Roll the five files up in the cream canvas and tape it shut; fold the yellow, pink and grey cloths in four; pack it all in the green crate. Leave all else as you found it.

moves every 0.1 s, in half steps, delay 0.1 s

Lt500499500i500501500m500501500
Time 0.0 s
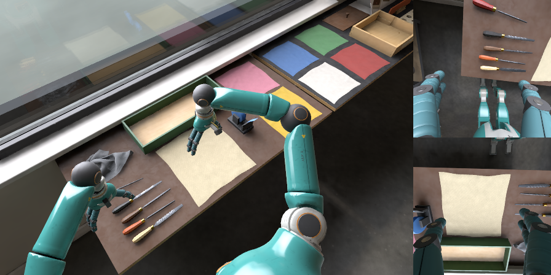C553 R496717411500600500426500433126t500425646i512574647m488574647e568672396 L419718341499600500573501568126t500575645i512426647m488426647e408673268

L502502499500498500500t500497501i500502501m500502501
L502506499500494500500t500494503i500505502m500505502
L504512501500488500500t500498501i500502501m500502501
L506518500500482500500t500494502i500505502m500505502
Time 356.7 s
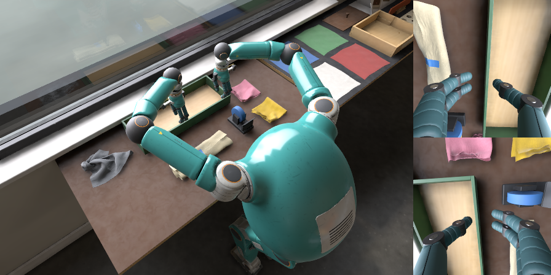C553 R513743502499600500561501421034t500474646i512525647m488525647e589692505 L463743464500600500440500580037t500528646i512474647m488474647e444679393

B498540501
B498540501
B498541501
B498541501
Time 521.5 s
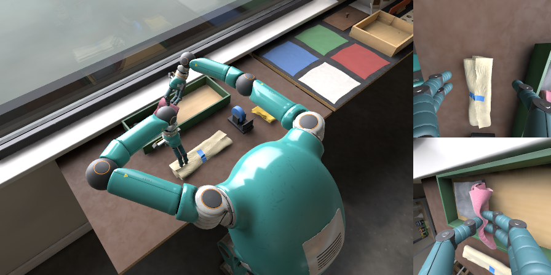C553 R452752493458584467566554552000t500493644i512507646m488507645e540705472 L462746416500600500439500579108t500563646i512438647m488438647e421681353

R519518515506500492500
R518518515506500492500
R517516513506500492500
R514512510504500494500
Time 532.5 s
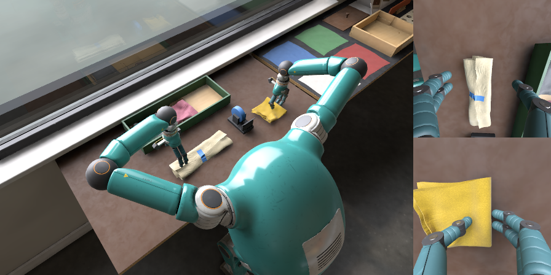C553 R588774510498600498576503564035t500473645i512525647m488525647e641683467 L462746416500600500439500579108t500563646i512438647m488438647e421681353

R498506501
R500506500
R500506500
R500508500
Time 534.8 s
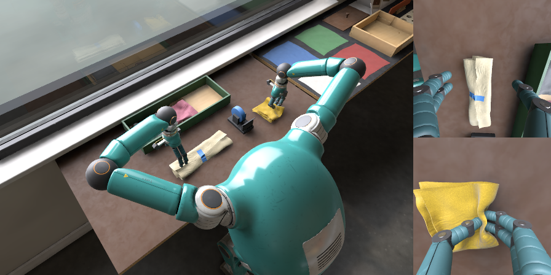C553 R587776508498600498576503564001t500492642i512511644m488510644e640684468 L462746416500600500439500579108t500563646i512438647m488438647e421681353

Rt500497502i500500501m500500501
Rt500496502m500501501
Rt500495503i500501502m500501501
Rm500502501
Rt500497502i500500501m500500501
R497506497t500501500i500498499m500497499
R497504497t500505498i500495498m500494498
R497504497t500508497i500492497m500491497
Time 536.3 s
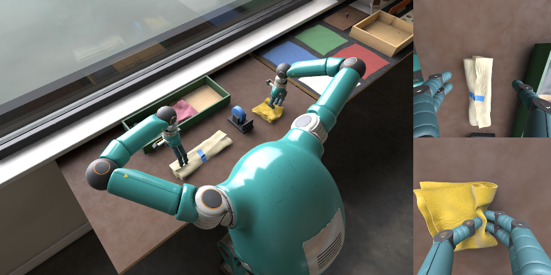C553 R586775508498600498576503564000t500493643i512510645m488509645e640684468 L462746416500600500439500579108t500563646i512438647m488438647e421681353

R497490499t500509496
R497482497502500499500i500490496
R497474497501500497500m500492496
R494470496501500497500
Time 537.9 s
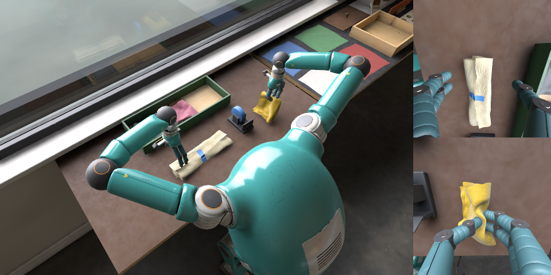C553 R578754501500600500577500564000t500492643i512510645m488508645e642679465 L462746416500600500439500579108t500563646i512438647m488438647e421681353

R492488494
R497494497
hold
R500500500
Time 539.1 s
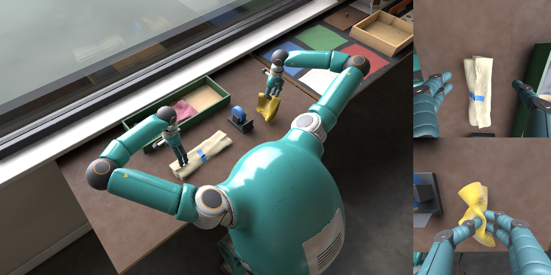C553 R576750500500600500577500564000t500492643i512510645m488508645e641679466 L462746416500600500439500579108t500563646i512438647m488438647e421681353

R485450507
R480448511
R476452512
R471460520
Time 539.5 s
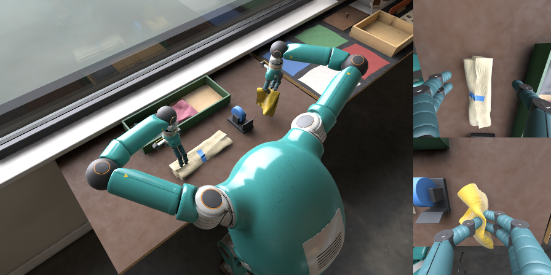C553 R573740501500600500577500564000t500492643i512510645m488508645e640679467 L462746416500600500439500579108t500563646i512438647m488438647e421681353

R468468525
R464472532
R458474539
R455478542e444510535
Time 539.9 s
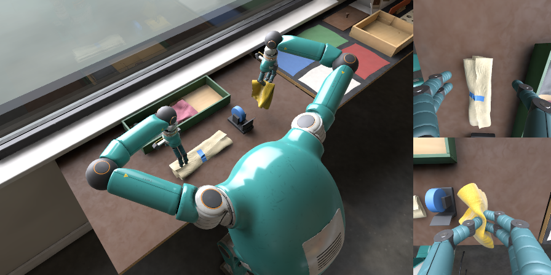C553 R566732507500600500577500564000t500492643i512510645m488508645e632682474 L462746416500600500439500579108t500563646i512438647m488438647e421681353

R453480542e443506531
R451482543e438508530
R451486543e439508526
R451490539
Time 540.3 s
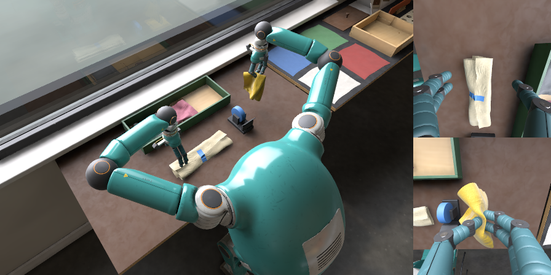C553 R556727516500600499577500564000t500492643i512510645m488508645e620684481 L462746416500600500439500579108t500563646i512438647m488438647e421680353

R452492534501502502500
R448492527499502503500
R445494524497502505500
R439496519497500505500
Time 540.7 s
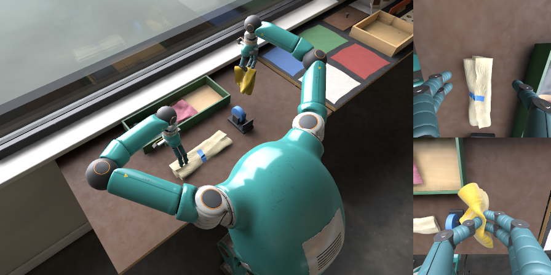C553 R545725524499600499577502563000t500492643i512510645m488508645e606686486 L462746416500600500439500579108t500563646i512438647m488438647e421681353

R438496516497500503500
R436496510497502503500
R435496508499502504500
R439496505499500504500
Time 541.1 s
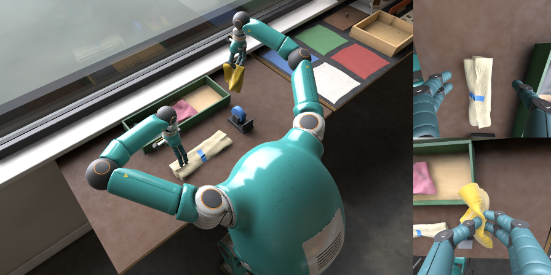C553 R531724528496600495578506563000t500492643i512510645m488508645e591686488 L462746416500600500439500579108t500563646i512438647m488438647e421681353

R441500500496500506500
R442500495494502508500
R441500494495502510500
R440502490495500510500
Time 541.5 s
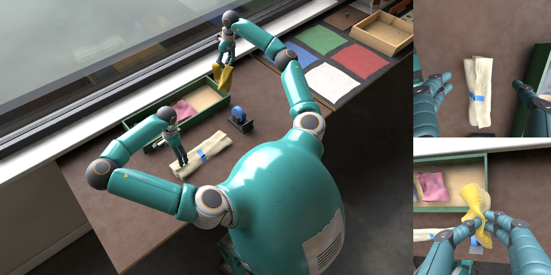C553 R518724528492599492578511562000t500492643i512510645m488508645e578687487 L462746416500600500439500579108t500563646i512438647m488438647e421681353

R439504486492500509500
R438504484492500509500
R440504482493500511500
R443504478493500511500
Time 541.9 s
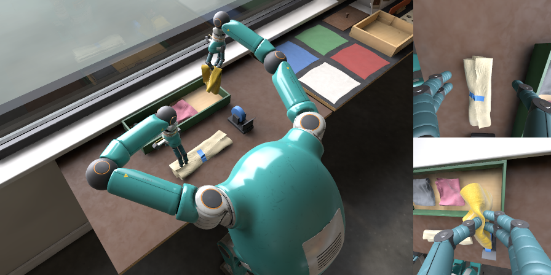C553 R504724525485598487577520561000t500492643i512510645m488508645e567687485 L462746416500600500439500579108t500563646i512438647m488438647e421681353

R444504476493502511500
R444506476493502511500
R448510477491500511500
R452516475488500514500
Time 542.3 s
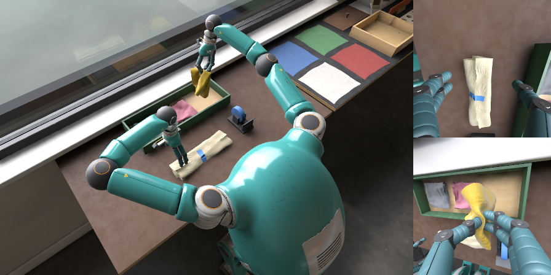C553 R491725520477596482575529559000t500492643i512510645m488508645e558688482 L462746416500600500439500579108t500563646i512438647m488438647e421681353

R457526476485500518500
R462532479485500519500
R466534479487500517500
R474530483490500514500
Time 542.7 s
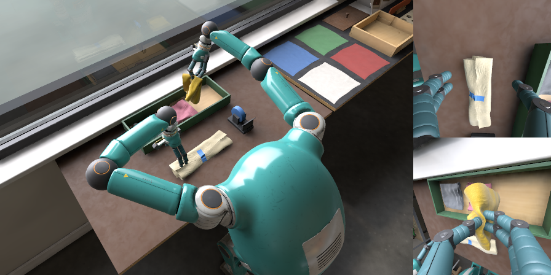C553 R481730515465590472570544555000t500492643i512509645m488508645e555693481 L462746416500600500439500580108t500563646i512438647m488438647e421681353

R481522485493500511500
R491510492496500506500
R497504499
hold
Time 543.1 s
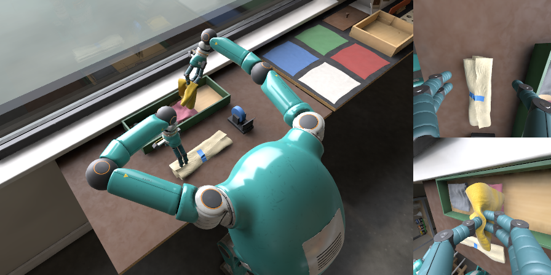C553 R477735512459585467567553553000t500492643i512509645m488508645e556698482 L462746416500600500439500579108t500563646i512438647m488438647e421681353

hold
hold
hold
hold
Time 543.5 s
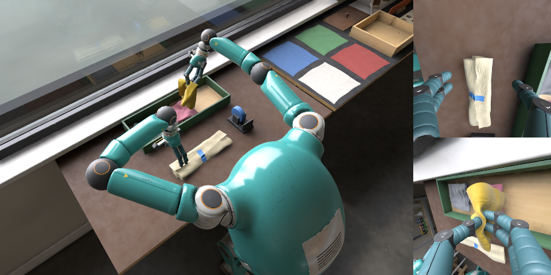C553 R476735512458585467567553553000t500492643i512509645m488508645e555698482 L462746416500600500439500579108t500563646i512438647m488438647e421681353

hold
hold
hold
hold
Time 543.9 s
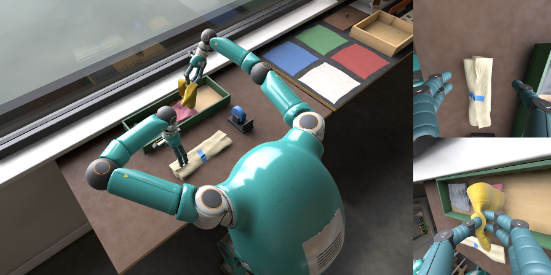C553 R476735512458585467567553553000t500492643i512509645m488508645e555698482 L462746416500600500439500579108t500563646i512438647m488438647e421681353

hold
hold
hold
hold
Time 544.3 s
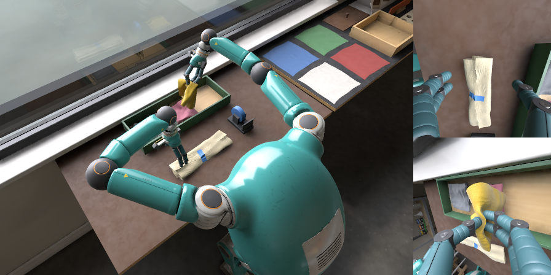C553 R476735512458585467567553553000t500492643i512509645m488508645e555698482 L462746416500600500439500579108t500563646i512438647m488438647e421681353

R492502494501500497500
R485504486503500495500
R477508482506500494500
R475512481508500491500
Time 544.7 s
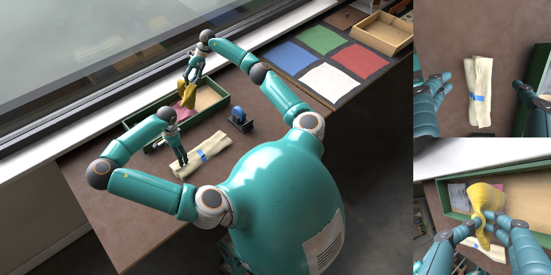C553 R475736510460586468567551553000t500492643i512509645m488508645e554698481 L462746416500600500439500579108t500563646i512438647m488438647e421681353

R477512482509500489500
R482512485509500489500
R489512491510500491500
R494512496508500491500
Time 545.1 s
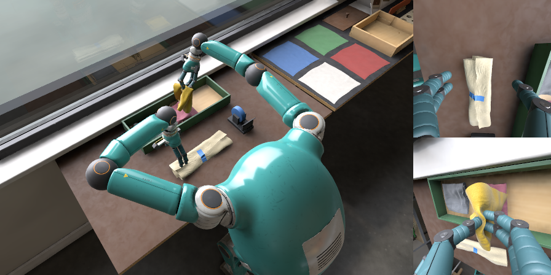C553 R470738507467591474571542556000t500492643i512509645m488508645e549697478 L462746416500600500439500579108t500563646i512438647m488438647e421681353

R503512503
R514512510498500501500
R523512518497500503500
R526510521497500503500
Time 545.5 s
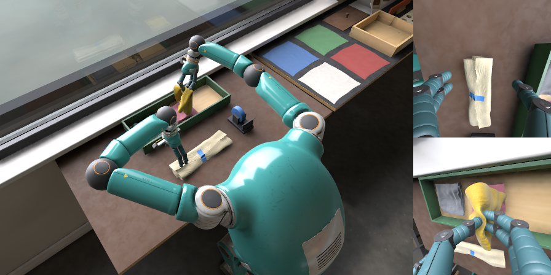C553 R471741507470592476573538557000t500492643i512509645m488508645e548698478 L462746416500600500439500580108t500563646i512438647m488438647e421681353

R525510519497500505500
R523510518497500505500
R523510520497500503500
R523508518495500504500
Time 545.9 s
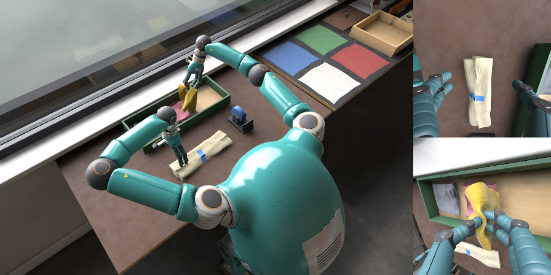C553 R476744512467591474571542556000t500492643i512509645m488508645e554700481 L462746416500600500439500579108t500563646i512438647m488438647e421681353

R523508518496500506500
R523508518497500505500
R520510517499500503500
R520512517
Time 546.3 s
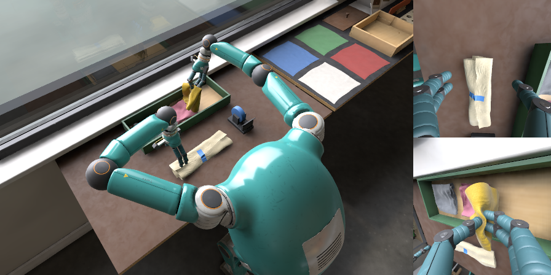C553 R481745516464589472570546555000t500492643i512509645m488508645e558702483 L462746416500600500439500579108t500563646i512438647m488438647e421681353

R520514517
R519514515501500497500
R519516515
R518518515503500497500
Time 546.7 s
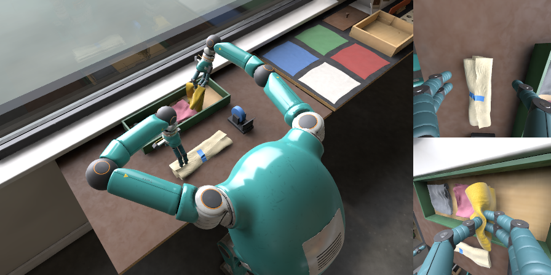C553 R486748519464589472570546555000t500492643i512509645m488508645e560703483 L462746416500600500439500579108t500563646i512438647m488438647e421681353

R517518513504500494500
R516518512504500494500
R514520512506500492500
R514522512508500491500
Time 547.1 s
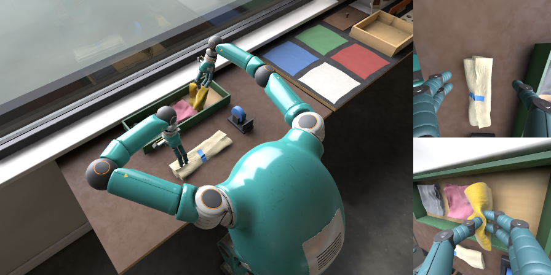C553 R490752522467591474571542556000t500492643i512509645m488508645e561704484 L462746416500600500439500579108t500563646i512438647m488438647e421681353

R511520509508500491500
R511520509508500491500
R506516506506500494500
R504512505504500494500
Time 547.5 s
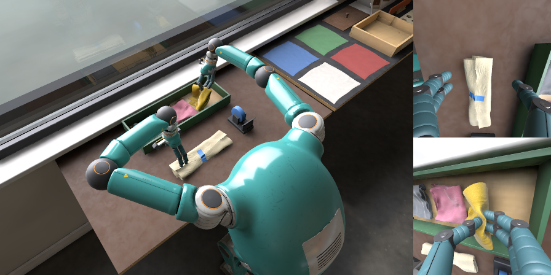C553 R493757524474594479574534559000t500492643i512509645m488508645e561705484 L462746416500600500439500579108t500563646i512438647m488438647e421681353

hold
hold
hold
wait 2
R502500499
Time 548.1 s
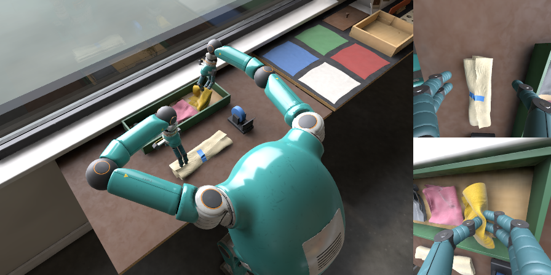C553 R493758525476595481575531559000t500492643i512509645m488508645e560705484 L462746416500600500439500579108t500563646i512438647m488438647e421681353

R503504501503500497500
R503508503506500494500
R503510501506500492500
R503510501506500492500
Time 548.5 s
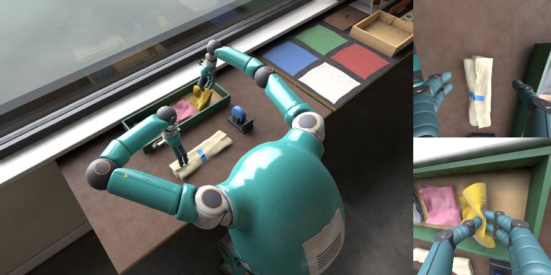C553 R494759526478596483575527560000t500492643i512509645m488508645e560705484 L462746416500600500439500579108t500563646i512438647m488438647e421681353

R503510503508500491500
R503510503508500491500
R503510501507500489500
R503510501507500489500
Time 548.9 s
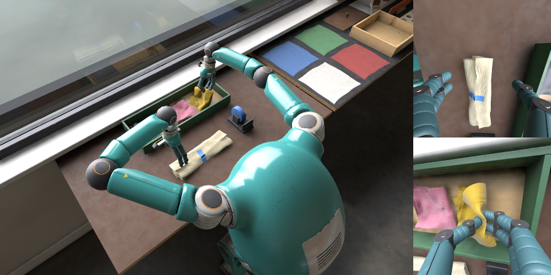C553 R495761526485598488577519561000t500492643i512509645m488508645e559705483 L462746416500600500439500579108t500563646i512438647m488438647e421681353

R503510501508500491500
R503510503510500491500
R503510503509500489500
R503508501509500489500
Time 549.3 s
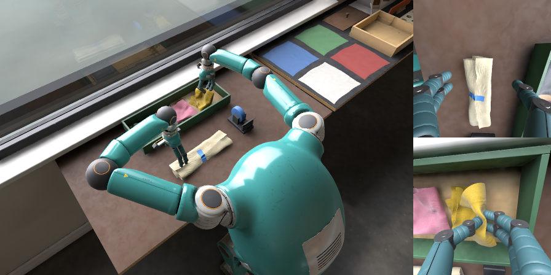C553 R496764527492600494578509562000t500492643i512509645m488508645e557705482 L462746416500600500439500579108t500563646i512438647m488438647e421681353

R503510501509500489500 L500500500
R501510502509500489500
R501510502509500489500
R503510501511500488500
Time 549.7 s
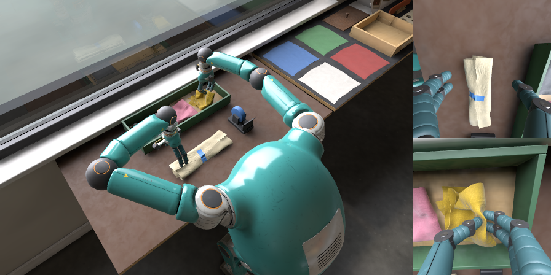C553 R496766527501600501578499562000t500492643i512509645m488508645e554705481 L463746416500600500439500579108t500563646i512438647m488438647e421681353

R502512499511500488500
R501512502510500486500
R501510502510500486500
R500510500511500488500
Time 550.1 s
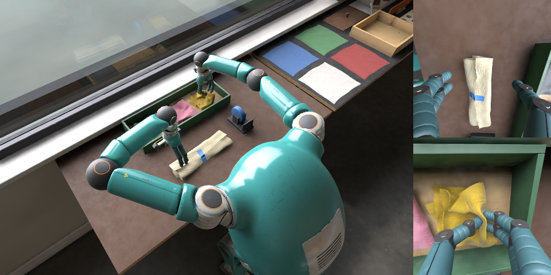C553 R497768528511599508578486561000t500493643i512509645m488508645e551706479 L463746416500600500439500579108t500563646i512438647m488438647e421681353

R502508499509500489500
R500506500506500492500
hold
hold
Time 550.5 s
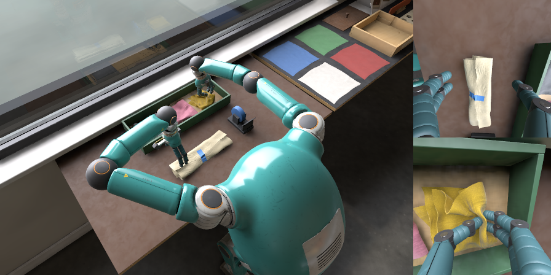C553 R497770528519597515576476560000t500493643i512509645m488508645e547707477 L463746416500600500439500579108t500563646i512438647m488438647e421681353

hold
R503500501
R505502503502500499500
R506504504503500497500
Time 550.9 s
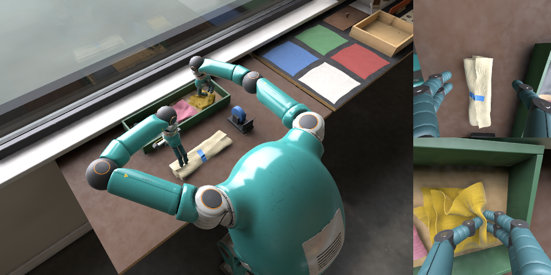C553 R497770528519597515576476560000t500493643i512509645m488508645e547707477 L463746416500600500439500580108t500563646i512438647m488438647e421681353

R506502506
R506500504501500497500
R506500504
R503502503
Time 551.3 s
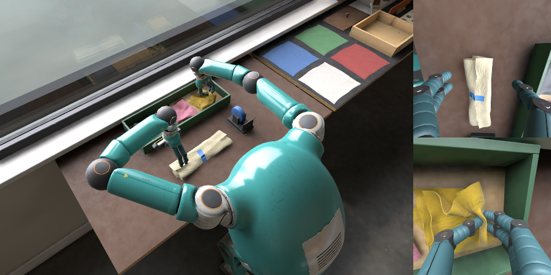C553 R499770529521596517576473560000t500493643i512509645m488508645e547707477 L462746416500600500439500579108t500563646i512438647m488438647e421681353

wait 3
Rt500506497i500493497m500494497
R500498500t500504498i500494498m500495498
Rt500504499i500495498m500496498
R502498499502500499500t500501500i500498499m500499499
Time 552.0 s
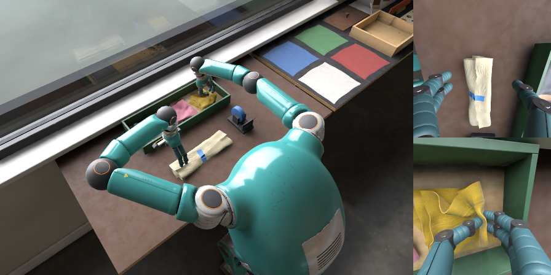C553 R499771530521596517576473560000t500492643i512510646m488508645e547707477 L462746416500600500439500579108t500563646i512438647m488438647e421681353

R503498501t500494502i500504501m500505501
Rt500491502i500506501m500507501
R500498500t500491502i500506501m500507501
Rt500495501
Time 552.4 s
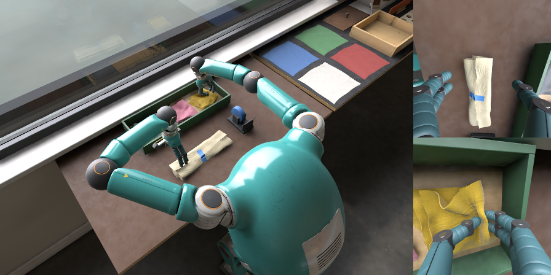C553 R500770530522596517576472559007t500488645i512512646m488512646e548707478 L463746416500600500439500579108t500563646i512438647m488438647e421681353

Rm500502500
hold
Rt500497500i500503500m500503500
hold
R501498502m500502500
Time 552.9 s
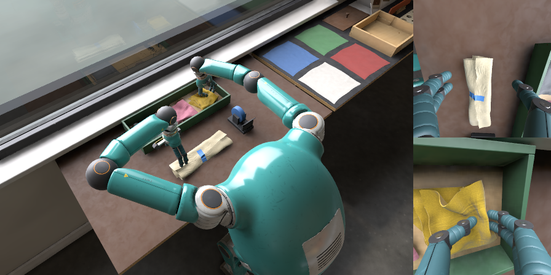C553 R499770530522596517575472559019t500482645i512517647m488518647e548707478 L462746416500600500439500579108t500563646i512438647m488438647e421681353

hold
Rt500497500i500503500m500503500
hold
hold
